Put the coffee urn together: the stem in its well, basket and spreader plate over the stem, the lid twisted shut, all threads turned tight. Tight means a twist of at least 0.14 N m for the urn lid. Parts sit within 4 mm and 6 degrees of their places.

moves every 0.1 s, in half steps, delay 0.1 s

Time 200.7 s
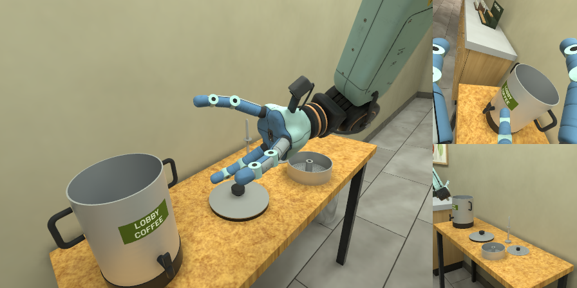C526 R497542328407507463463504593142t500418647i571541647m429541647e552467299

hold
B502498500
B509494500
B518488500
B528482500
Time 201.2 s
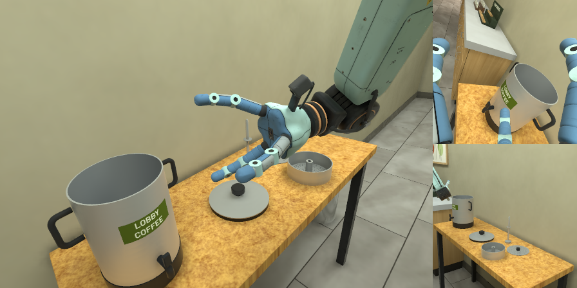C526 R498542330407507463463503593142t500418647i571541647m429541647e553467301

B536477500
B541473500
B547470500
B551467500
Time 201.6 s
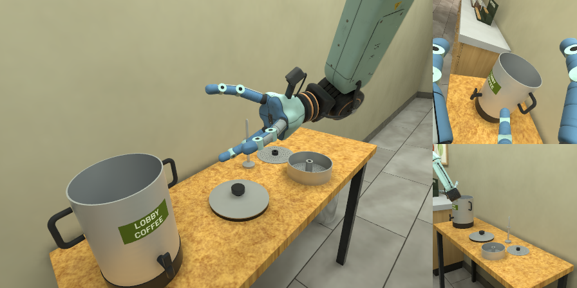C526 R502542349407507463463504593142t500418647i571541647m429541647e556467318

B554465501
B555464501
B553465500
B551467500
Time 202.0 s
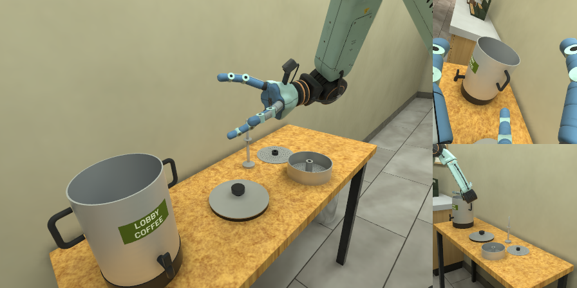C526 R507542377407507463463504593142t500418647i571541647m429541647e562467345

B547470500
B542472500
B535477500
B528482500
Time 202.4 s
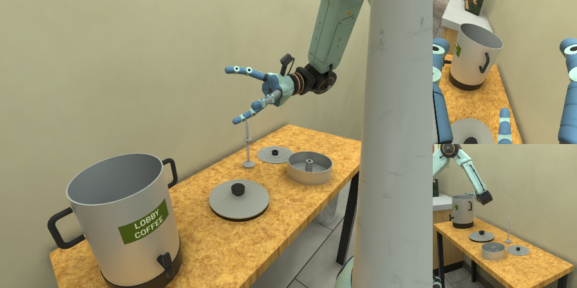C526 R512542401407507463463504593142t500418647i571541647m429541647e567467369

B520487500
B510493500
hold
hold
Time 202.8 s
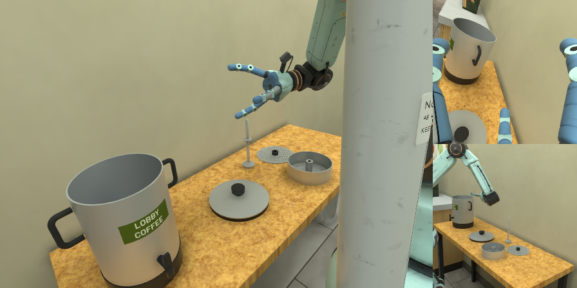C526 R514542410407507463463504593142t500418647i571541647m429541647e569467380

hold
hold
hold
hold
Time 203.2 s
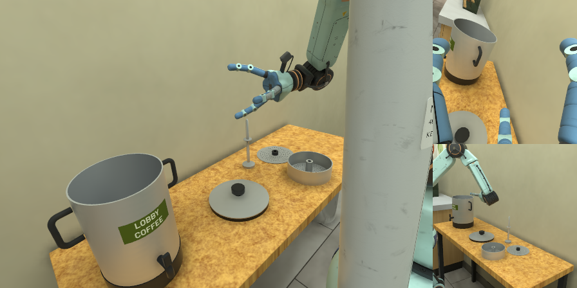C526 R514542409407507463463504593142t500418647i571541647m429541647e569467380

hold
R504508524503506492500t500504500i496498500m504498500
R508516545507512485500t500512500i490494500m510494500
R508516547510514477500i490494500m510494500
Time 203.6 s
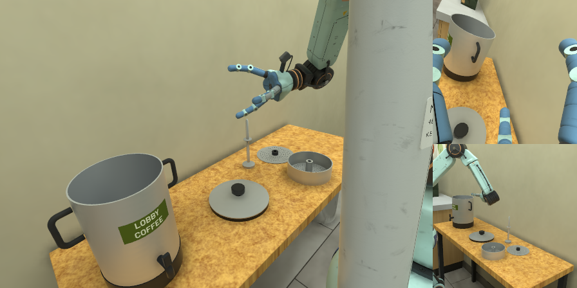C526 R515543413407511466466504594142t500421647i568539647m432539647e570467380

R506514541512516471500t500510499i491495499m509495499
R506512535515516468500t500507500i491495500m509495500
R504510534513516467500t500505500i490495500m510495500
R504510534512516469500t500505500i490494500m510494500
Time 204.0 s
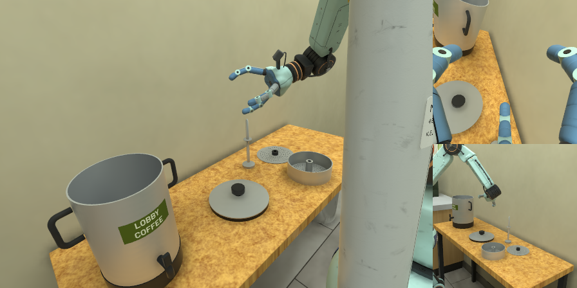C526 R516547422408534478477500597114t500434647i556532647m444532647e570464376

R504512534514518470500t500506500i490494500m510494500
R504514537515518468500t500507500i490494500m510494500
R504512534513516467500t500508500i490494500m510494500
R504512534512518469500t500509500i490494500m510494500
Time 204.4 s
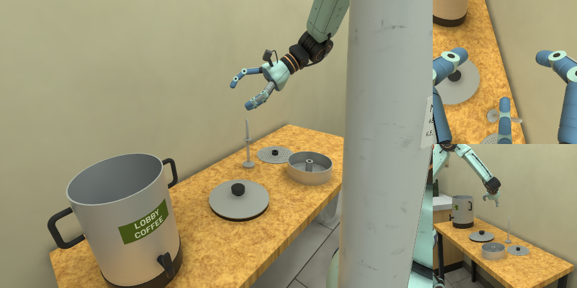C526 R517550430417556494489495599091t500441647i544525647m456525647e569458369

R503514535514518470500t500509500i491495500m509495500
R503514535514518470500t500509500i496497500m504497500
R502516532512518469500t500510500i497498500m503498500
R502516532514518470500t500502500i496498499m504498499
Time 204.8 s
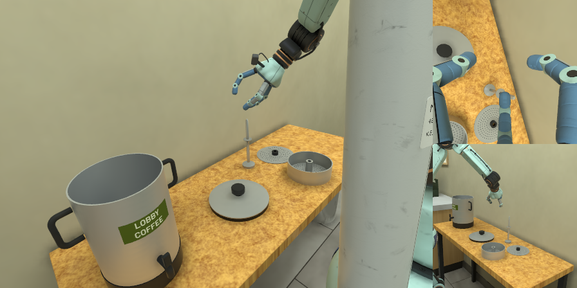C526 R519554438433573510500487599070t500452647i535520647m465520647e566455363

R501516534514518470500t500510498i484491496m516491496
R502516532515518468500t500503500i499499500m501499500
R502518532515518468500t500511498i491495497m509495497
R501520531515518471500t500501501i508505502m492505502
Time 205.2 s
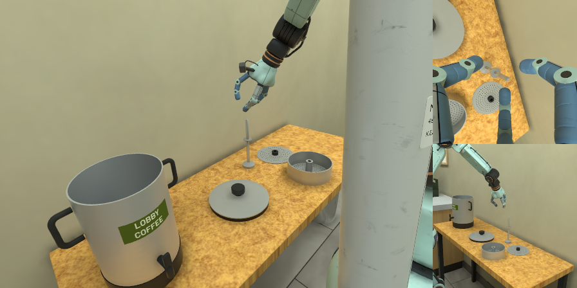C526 R520558446453585526509475597053t500460646i527516645m472516645e563454360

R501522534515518471500i506504501m494504501
R502526540515520471500
R502532540514520473500
R502542537509514482500
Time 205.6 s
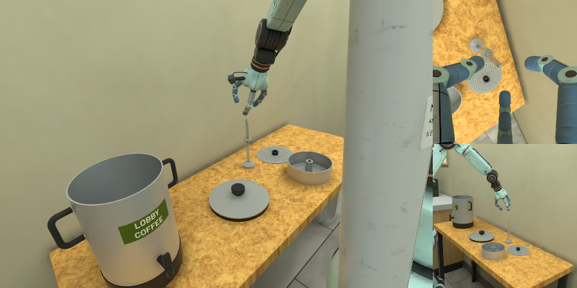C526 R521563454477589540515463592061t500461647i533519646m467519646e558455362

R504544531506508492500
R505530517
hold
hold
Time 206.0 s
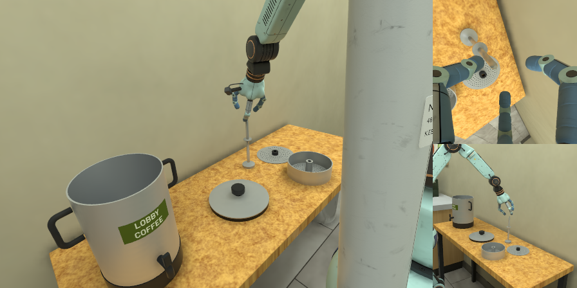C526 R521570460484588544517458589062t500461647i533520646m466520646e554460368

hold
R503522500t500506500i495497500m505497500
R506544499t500512500i490494500m510494500
R506554499t500512500i490494500m510494500
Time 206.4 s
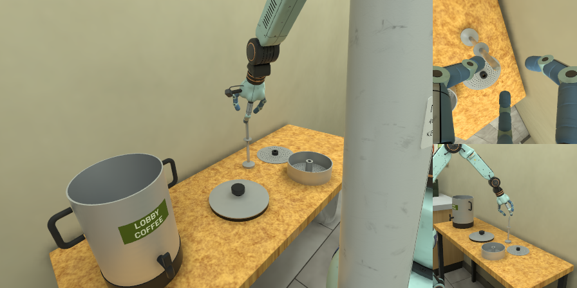C526 R522574459484588544517458589057t500464647i532518646m468518646e554461369

R503548500t500513500i490494500m510494500
R500536500t500513500i490494500m510494500
R500522500t500513500i490494500m510494500
R500510500i490494500m510494500
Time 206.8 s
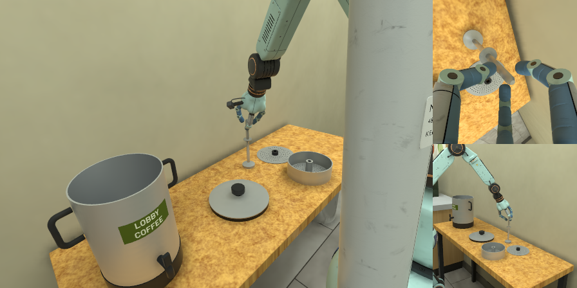C526 R522583460484588544517458589027t500481647i519511647m481511647e552465374

Rt500506500i495497500m505497500
Ri495497500m505497500
Rt500505498i495497497m505497497
Rt500510495i487493493m512493493
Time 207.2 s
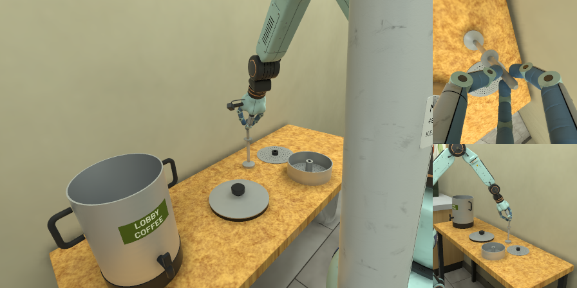C526 R522584460484588544517458589011t500488647i513507647m488507647e552465374

Rt500511494i486492492m513492492
R498496499t500509495i489494494m511494494
R495472491t500508496i490495494
R486448479500496500500t500507496
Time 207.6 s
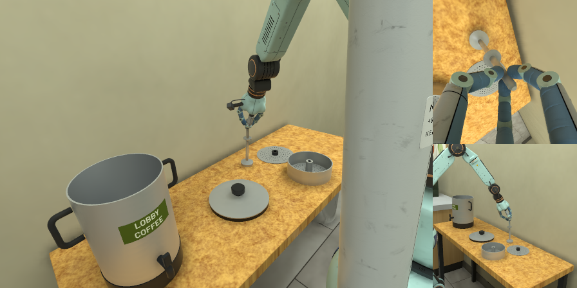C526 R522583459484588544518458589008t500490646i511506646m489506646e552465374

R473430461500492500500
R461428446500490500500t500508496i489494494m512494493
R451426436500486500500t500510495i487493493m514493492
R451432433498486499500t500511494i486493492m515492491
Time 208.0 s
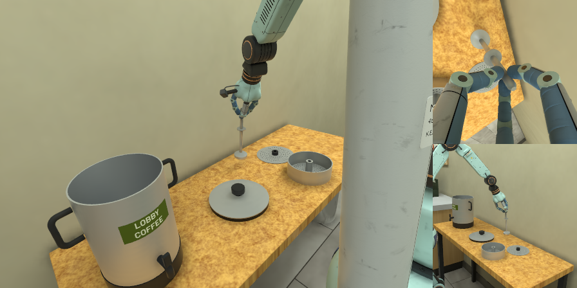C526 R515568450481588544512458590008t500490646i511506646m489506646e554457363

R449432432498484499500
R448436431499484502500t500510495
R447436428499482502500
R449436429499482502500
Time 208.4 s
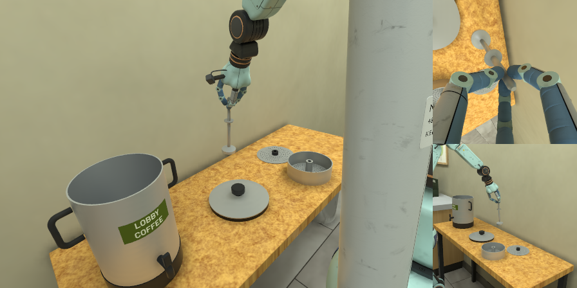C526 R504553435476588541501458591007t500490646i511506646m489506646e556450349

R448436431499482502500
R446436429498482499500
R446438429498480499500
R445438428499480502500
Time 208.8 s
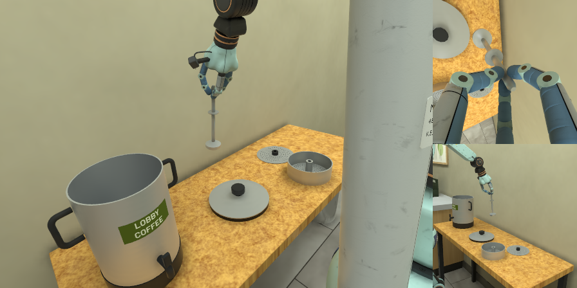C526 R492539419472588537489458590007t500490646i511506646m489506646e561446338

R445438428499480502500t500509495i487494492
R446440429499480502500
R446444429499478502500
R444446425497478500500
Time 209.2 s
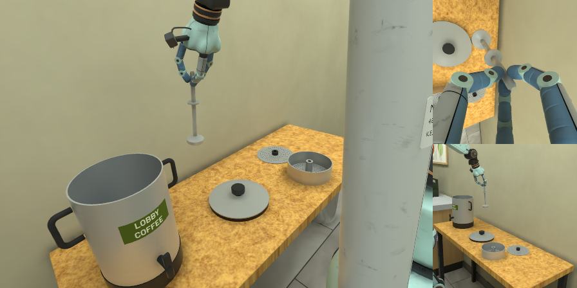C526 R480526404466588533476458587007t500490646i510506645m489506646e565444331

R443446424498478499500
R440450425500478500500
R439456422497476498500
R439462422494476495500
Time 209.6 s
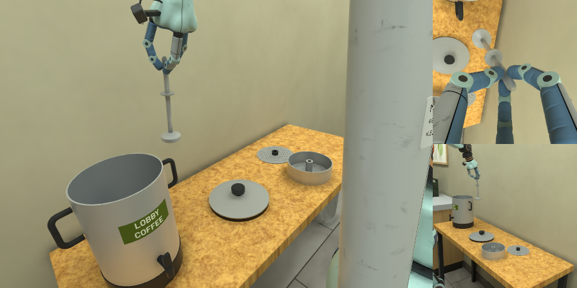C526 R467515387462589527461459582007t500490646i510506645m489506646e567443329

R437470422493476492500
R435478418491476488500
R433492417491478485500
R433506417493478487500
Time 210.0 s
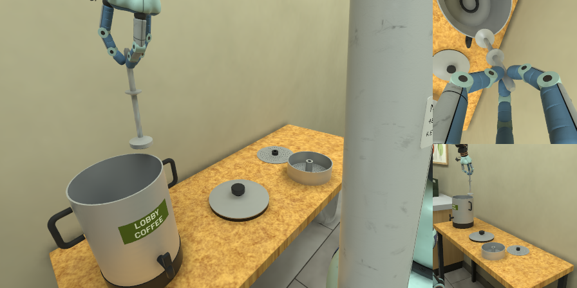C526 R454509369465593516444466576007t500490646i510506645m489506646e560444331

R440528427496480489500t500510494i486494492m516492490
R453552440496482492500
R474580465
R491600488i486493492m517491490
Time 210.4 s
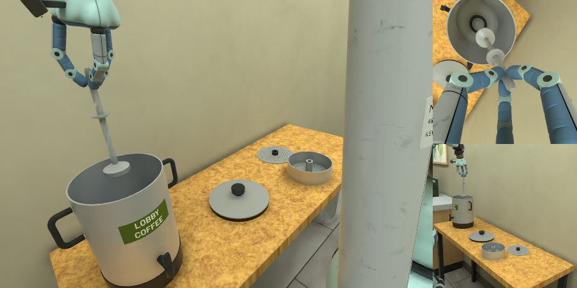C526 R442517354471595509432474568007t500491645i510506645m489506646e546448332

R500604500t500511494i485492491m518491488
R502608501
R502606501i484493491
R502604501
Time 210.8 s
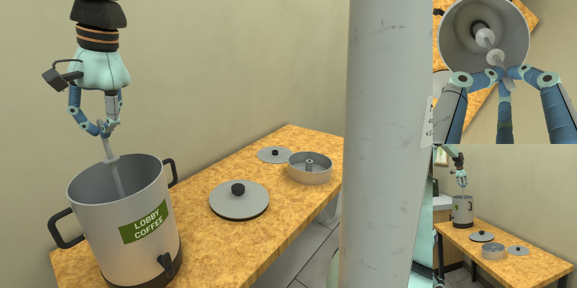C526 R441541353471595508432474568007t500491645i510506645m489506646e541450333

R502586501
R500564500
R500534500
hold
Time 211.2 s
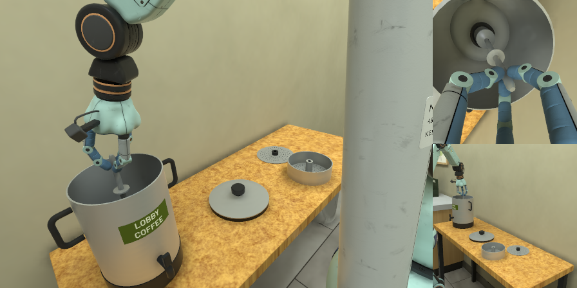C526 R441558353471595508432474568007t500491645i510506645m489506646e534453335

hold
hold
R502512497503500500500
R503526492506500499500
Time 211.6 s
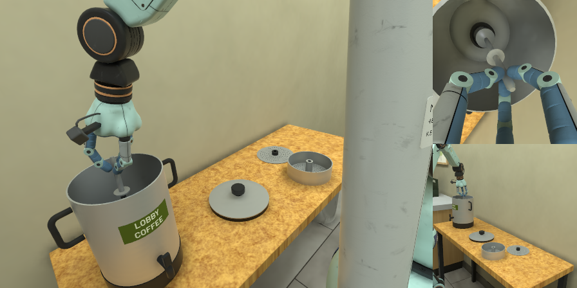C526 R442559353471595508432473568007t500491645i510506645m489506646e533453335

R503530492504500501500
R504528495504500501500
R502526497
R501522498
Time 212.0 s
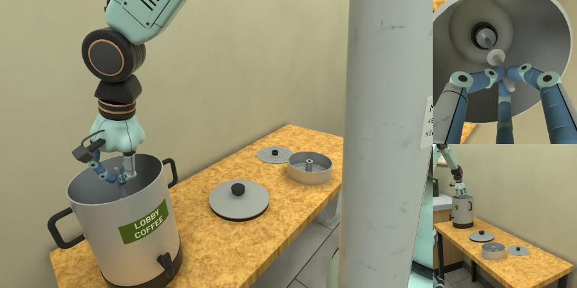C526 R442565352471595512432471567007t500491645i510506645m489506646e531454334

R500518500
R500516500
R500510500
hold
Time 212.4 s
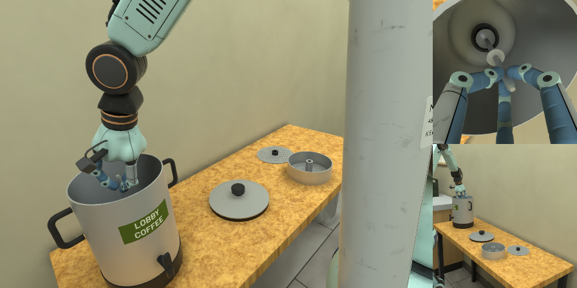C526 R442569352471595512432471567007t500491645i510506645m489506646e529456335

hold
R500500500500502500500t499508496i487495493m514493491
R500496500500504500500t500503499i496498498m505497498
R500474500500504500500t500499500i501500500m499500500
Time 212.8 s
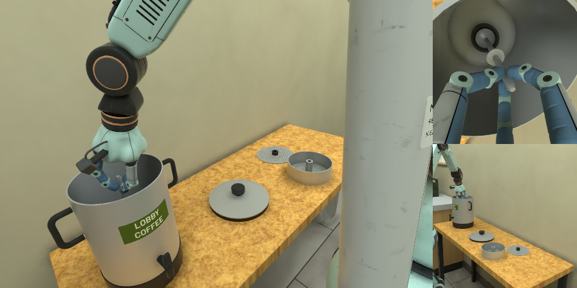C526 R442569352471595512432471568007t500491645i510506645m489506646e529456335

R502448501t500497500i503502500m498502500
R511424506502502507500t500495500i504503500m496503500
R523414513504504514500t500481500i515509500m485509500
R550430527505508519500t500473501i524514501m476514501
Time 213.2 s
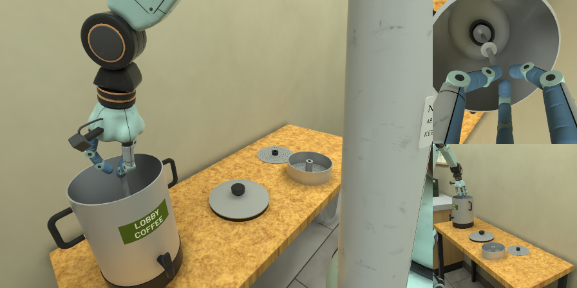C526 R444557353468594514435468569015t500486646i514508646m486508646e535452334

R572454541507512521500t500474501
R583476553504516514500
R588492557501520506500i506503500
R588502557500522500500
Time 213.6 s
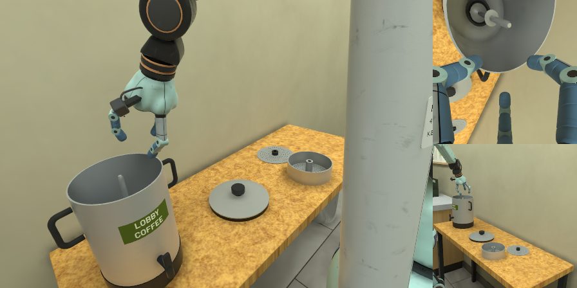C526 R459547363458589521447458574068t500458647i536521647m464521647e555445331

R586508555500522497500
R586514555500522497500
R586516555500524497500
R586518555500524497500
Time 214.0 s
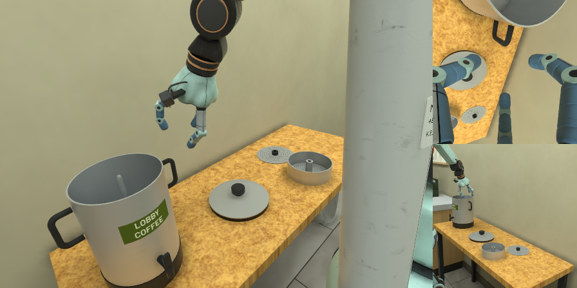C526 R479550375462589526460459582070t500457647i537521647m463522647e566444329

R586520555500526497500
R585522557500528497500
R583522556500528497500
R583524556500528497500
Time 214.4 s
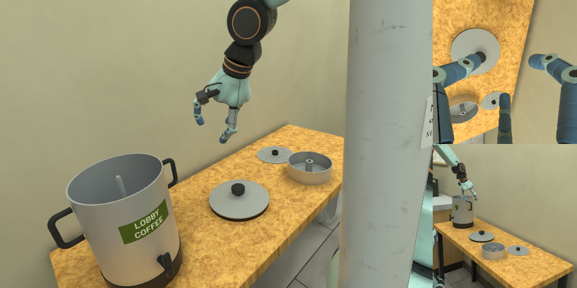C526 R498554387469589532476460588070t500457647i537521647m463522647e571443326

R586524555498528499500
R585526557498528499500
R585526557501530498500
R587526558501530498500
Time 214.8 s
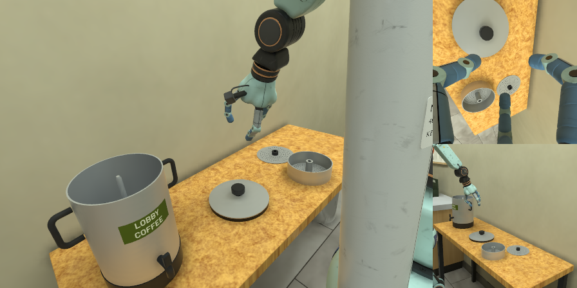C526 R517560399476590537495461592070t500457647i537521647m463522647e570443325

R588526557500530500500
R587526558500530500500
R588526559501528498500
R587530558501526498500
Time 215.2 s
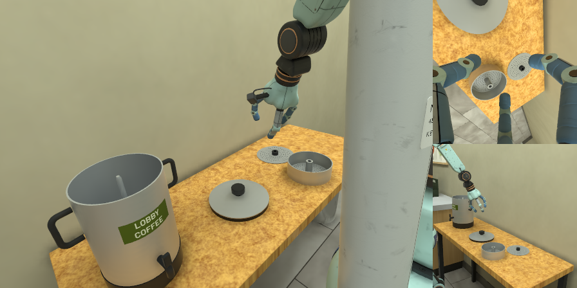C526 R535565411485590541516461591070t500457647i537521647m463522647e568444330

R585534557501526498500
R587538558501526498500
R585544557500524500500
R580550553490522500500
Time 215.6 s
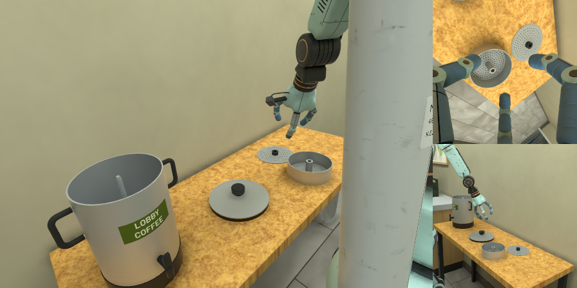C526 R553573423493590544532461586070t500457647i537521647m463522647e566446342

R578558553480520500500
R571570549473518499500
R561578543471514498500
R545584533471510498500
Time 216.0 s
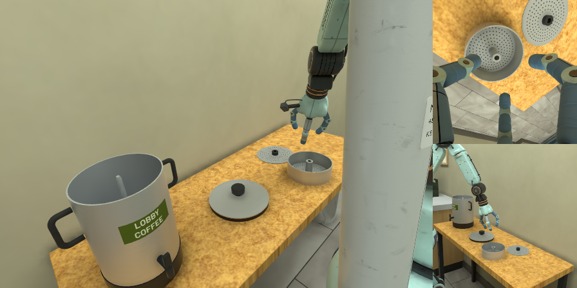C526 R570587433499596529545475586070t500457647i537521647m463522647e568454361

R531588525474508497500
R519580515483506499500
R507560508
R502534501
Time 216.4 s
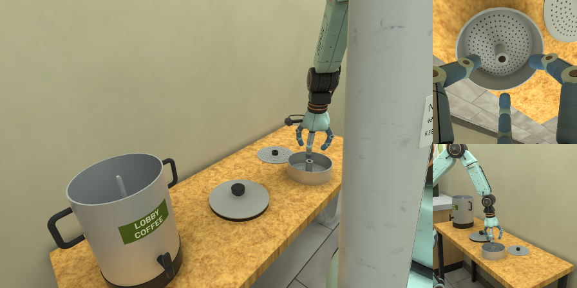C526 R576604437500599513549489586070t500457647i537521647m463522647e571468381

hold
hold
hold
R500520500t500506500i495497500m505497500
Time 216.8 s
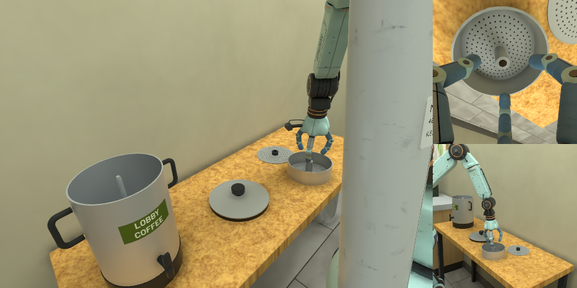C526 R576607437500599513549488586070t500457647i537521647m463522647e571470383

R499540502t500512500i490494500m511494500
R500546503t500513500i490494500m511494500
R500542503t500513500i489494500m511494500
R500532500t500513500i489494500m511493500
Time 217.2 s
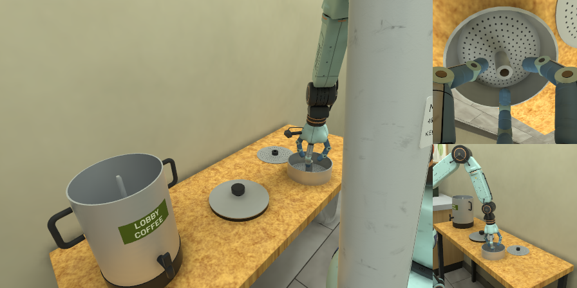C526 R576615438500599513549488586048t500469647i529516647m472516647e571475388

R500520500t500512500i489494500m511493500
R500510500t500506500i491495500m505497500
Rt500504500i495497500m505497500
Rt500503499i498499499m503498499
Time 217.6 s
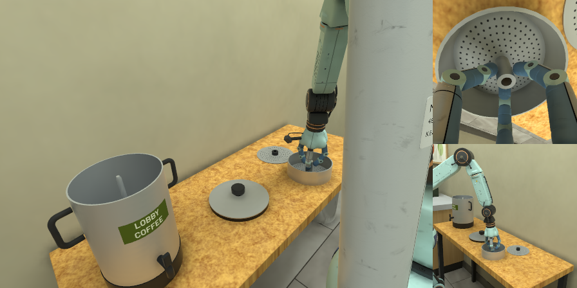C526 R576619438500599513549488586024t500481647i517510647m482510647e571479391

Rt500507497i494497496m508495496
R500500500t500505498i496497497m506497497
Rt500505498i495497498
R498496499t500507498i493495497m507496497
R492474494500498500500t500511496i488493494m512493494
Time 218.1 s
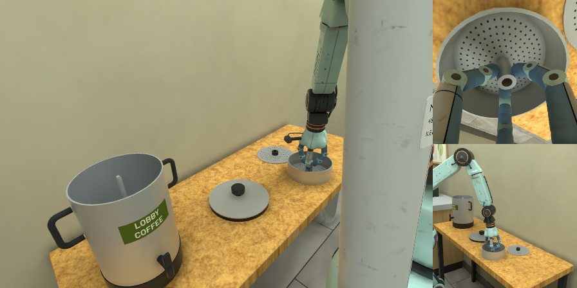C526 R576619438500599513549488586020t500483646i516510646m485509646e571479391

R481448488500496500500t500513494i485491492m515491492
R463434476500490500500t500512494
R444430464500486500500
R435430459500484500500t500512494i485491492m515491492
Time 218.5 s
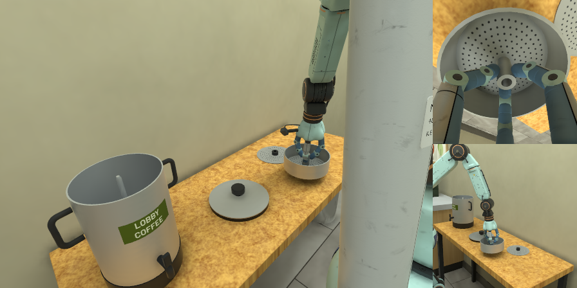C526 R570608434500599514544488589018t500484646i515509646m485509646e569471384

R432430457498482499500
R431434456497480500500
R431438456499480502500
R431438456499480502500i486492492m514492492
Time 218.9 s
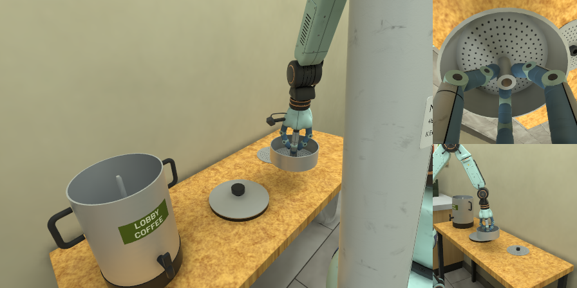C526 R555593424498599513531488594018t500484646i515509646m485509646e563459369

R429436454499478502500
R428438453500478500500
R429440454500478500500
R428438453499476502500
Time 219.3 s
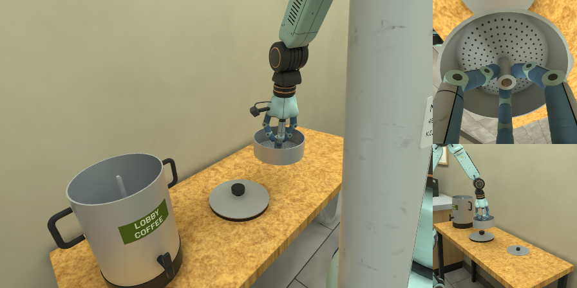C526 R539579414496599513516487598018t500484646i515509646m485509646e560451354

R429440454497476500500
R426442455497474500500
R425444453499474502500
R425444453499474502500
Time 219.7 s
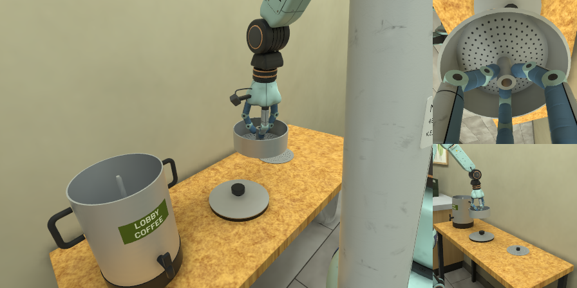C526 R523566404494599512497488599018t500484646i515509646m485509646e561447342

R425448453499474502500
R420450452499474502500
R419452451499474502500
R418458448499474502500
